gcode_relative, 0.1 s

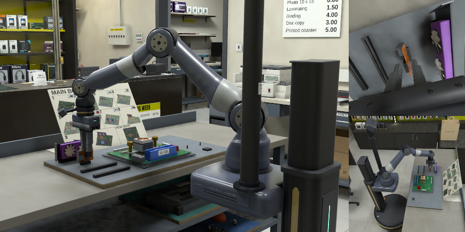R 576 275 80, 0 0 -100, 100 1 0, 23. Base. Camera -766 1138 469, 71 -69 -17, -70 -72 0

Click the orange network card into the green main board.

G91 G1 X0.0 Y-0.2 Z-5.0 A0.3 B-0.3 C-0.5 S22.6
